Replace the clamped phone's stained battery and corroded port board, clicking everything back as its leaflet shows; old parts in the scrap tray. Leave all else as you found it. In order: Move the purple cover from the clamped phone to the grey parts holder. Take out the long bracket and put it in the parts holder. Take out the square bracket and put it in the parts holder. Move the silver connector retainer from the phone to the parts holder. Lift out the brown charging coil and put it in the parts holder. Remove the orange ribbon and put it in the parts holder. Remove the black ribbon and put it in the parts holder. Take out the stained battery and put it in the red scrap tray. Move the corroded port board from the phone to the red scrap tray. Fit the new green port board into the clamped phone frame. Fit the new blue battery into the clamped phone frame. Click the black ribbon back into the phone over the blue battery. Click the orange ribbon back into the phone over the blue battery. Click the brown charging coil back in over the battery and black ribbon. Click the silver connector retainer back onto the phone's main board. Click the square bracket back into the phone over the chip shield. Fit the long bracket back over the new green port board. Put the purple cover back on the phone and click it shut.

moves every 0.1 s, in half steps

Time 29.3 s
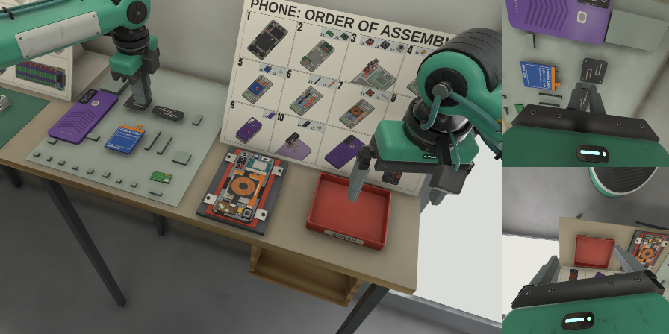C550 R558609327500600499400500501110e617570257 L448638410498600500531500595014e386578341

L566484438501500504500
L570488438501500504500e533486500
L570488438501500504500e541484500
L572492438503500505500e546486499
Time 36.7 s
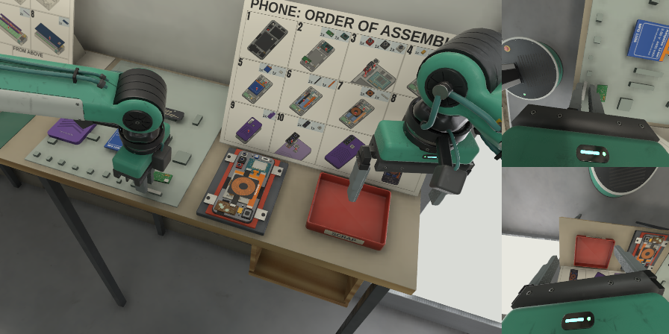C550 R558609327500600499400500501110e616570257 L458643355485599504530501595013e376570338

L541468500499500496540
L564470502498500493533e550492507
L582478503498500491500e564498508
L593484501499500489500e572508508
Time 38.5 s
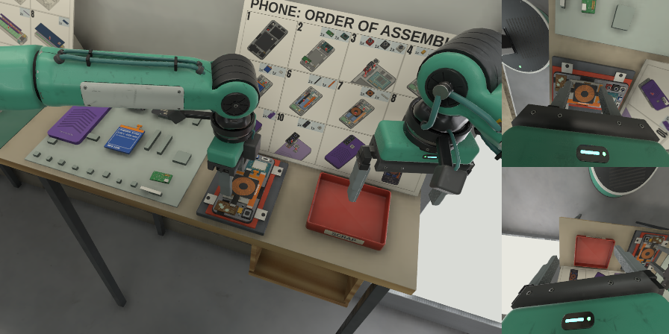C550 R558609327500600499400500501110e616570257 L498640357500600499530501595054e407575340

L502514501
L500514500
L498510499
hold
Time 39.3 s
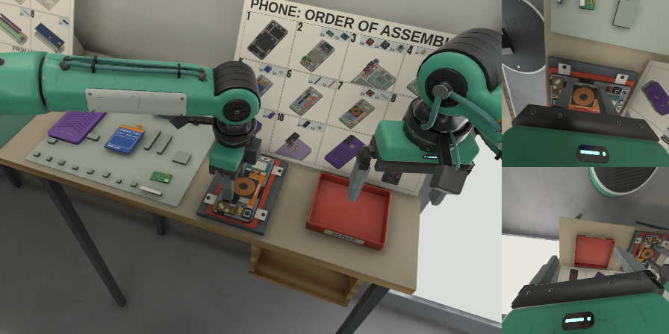C550 R558609327500600499400500501110e616570257 L499643358500600500530501595047e408577341

L499500498500500500490
L499500498500500500490
L499500498500500500490
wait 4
L499494498
L499490498
L497482497e502490499
L496472499e503480497
L489466501
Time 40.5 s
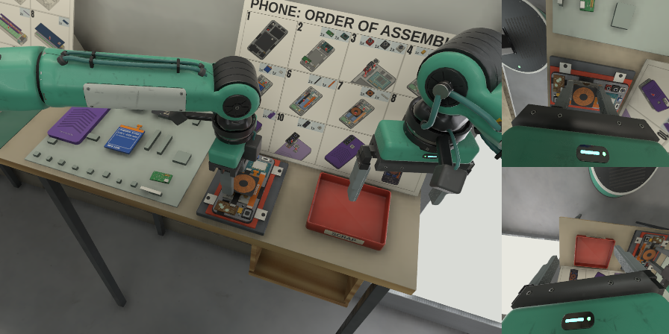C550 R558609327500600499400500501110e616570257 L499640358500600500530500595047e408574340

L479472509
L461476523
L442484533
L430494540
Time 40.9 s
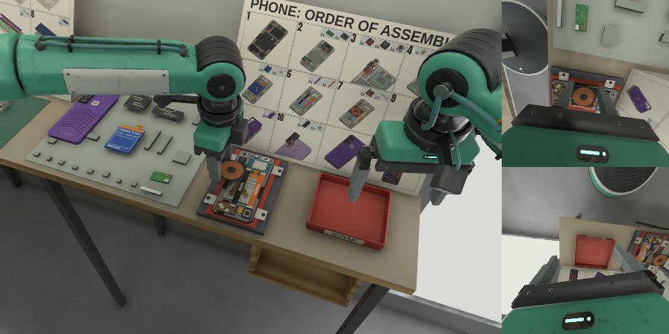C550 R558609327500600499400500501110e616570257 L491635362500600499530501595047e401573340

L424502544e444504502
L423510544e444504500
L425516543
L435520537
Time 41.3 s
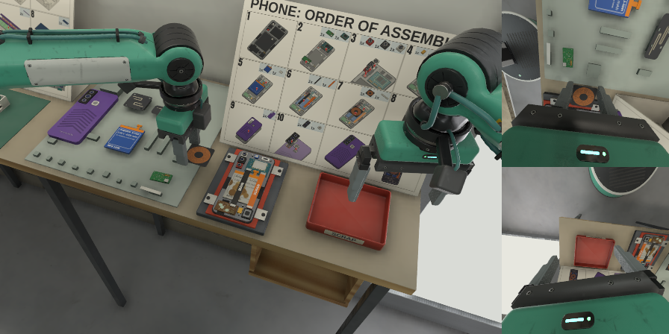C550 R558609327500600499400500501110e616570257 L475637372500600499530501595047e388574341

L446522532
L464520520
L479518509
L491510502
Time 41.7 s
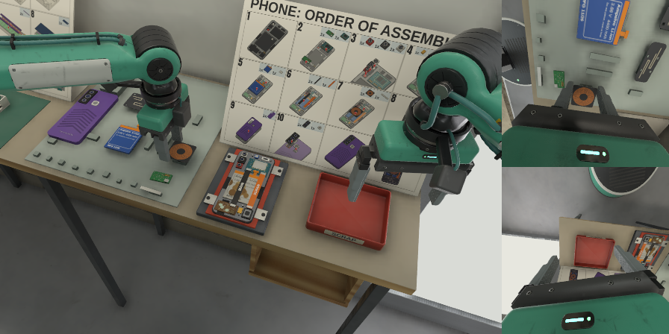C550 R558609327500600499400500501110e617570257 L466642377500600499530501595047e382577341

L496504501
L498500499
hold
hold
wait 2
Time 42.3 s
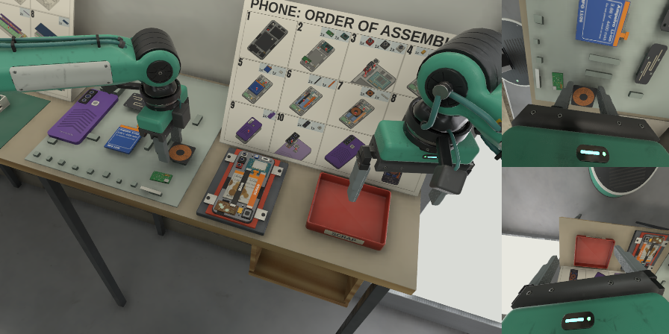C550 R558609327500600499400500501110e616570257 L466643378500600499530501595047e382578341

L500506500
L500512500
L500514500
L499510498
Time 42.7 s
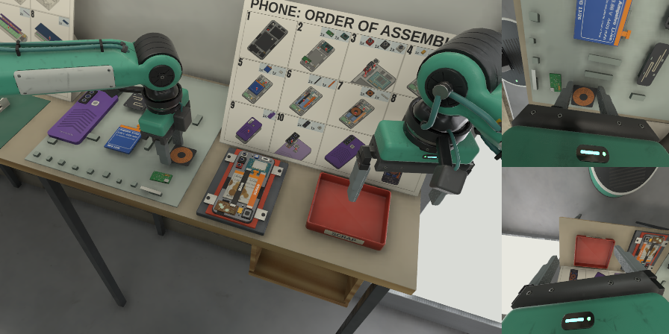C550 R558609327500600499400500501110e616570257 L467646378500600499530501595047e382579341

L499506498
L499502498502500501510
L499500498502500501507
L499500498500500500500
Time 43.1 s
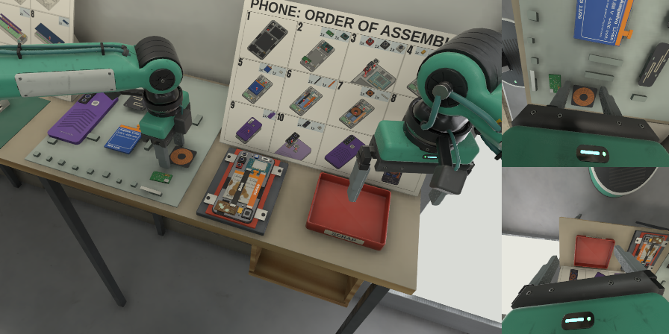C550 R558609327500600499400500501110e616570257 L467647378499600500530500595054e382580341

hold
hold
hold
L499490498
L499482498
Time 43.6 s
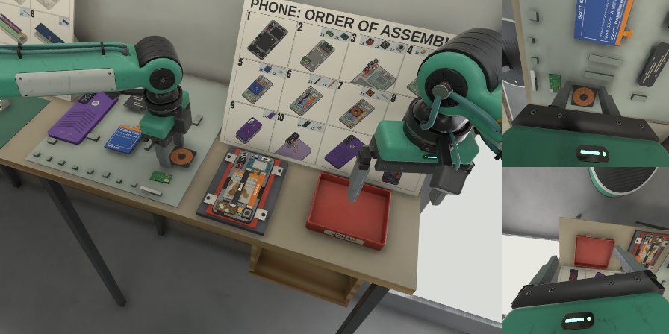C550 R558609327500600499400500501110e616570257 L467646378499600500530501595054e382579341

L502478494500496500500e508486500
L506476491501490498500e508486500
L514478487503480497500e508488500
L519480482503472495462e508490500
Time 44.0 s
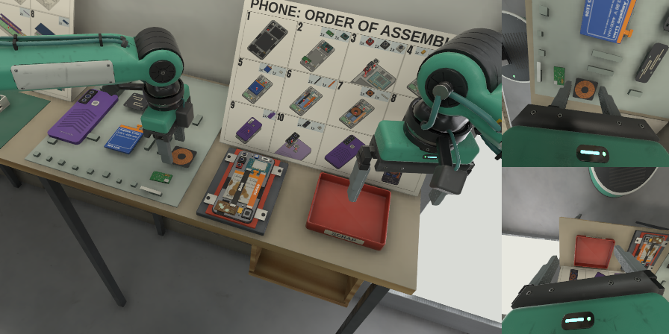C550 R558609327500600499400500501110e617570257 L469641377500600500522499597054e383576341

L526482478502468494500e511488499
L529484475502464492500
L530486473504462493500
L530486473503464495500
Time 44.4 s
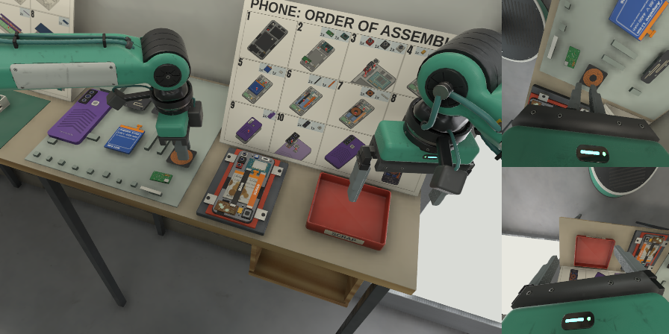C550 R558609327500600499400500501110e617570257 L475638372505600504496497600016e385573340

L532490471503464495500
L534492472504462493500
L532492471502462492500
L530492473502464492500e519488499
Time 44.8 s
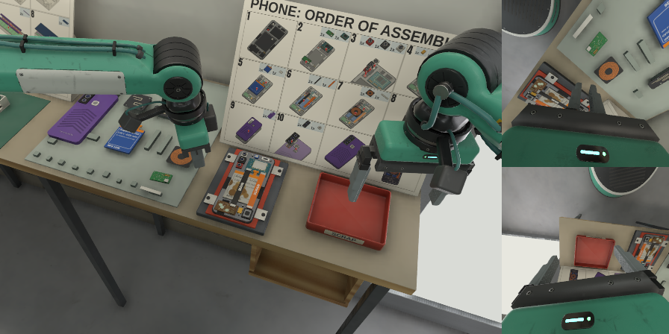C550 R558609327500600499400500501110e616570257 L483637366507599508468495595016e388572340

L532494473504464493500e525484498
L532494473504464493500e527488499
L532496471502462494500e527492499
L532496471502462494500e532490498
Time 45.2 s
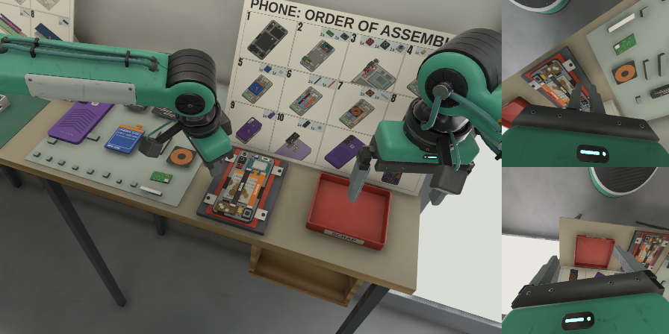C550 R558609327500600499400500501110e616570257 L490636360509599512443495582016e394568340

L532496473504464493500
L532498471504464493500
L532500471504462493500
L532500471504462493500
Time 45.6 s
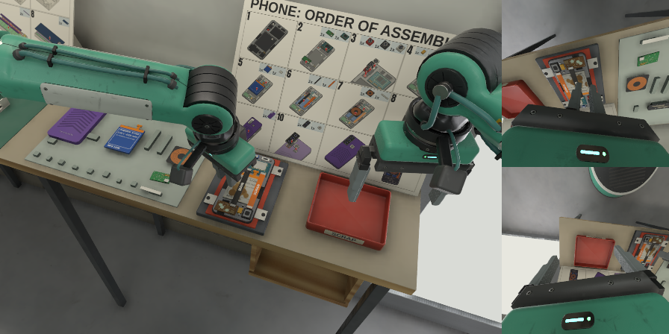C550 R558609327500600499400500501110e616570257 L497636355510598518422496562016e401566339

L532502473502464492500
L532504473502464494500e543490493
L527506476503468495500
L522506481503474495500
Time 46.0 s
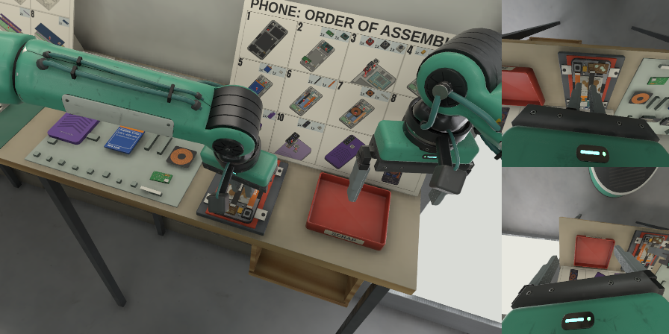C550 R558609327500600499400500501110e616570257 L505637349508597522408499539016e409563337

L514508485501482496500
L509508488501490498500
L504506493
L501504496
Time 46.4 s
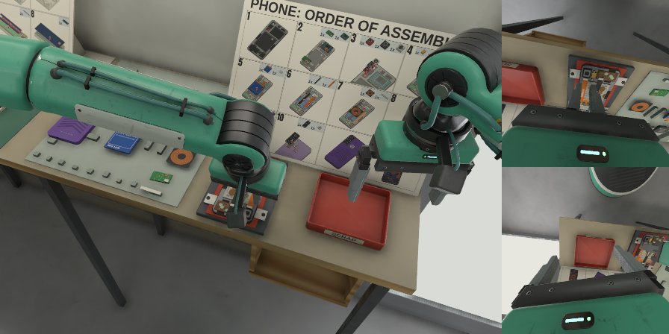C550 R558609327500600499400500501110e616570257 L507639347508597524405500531016e412564337

hold
hold
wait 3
L500506500
L500512500
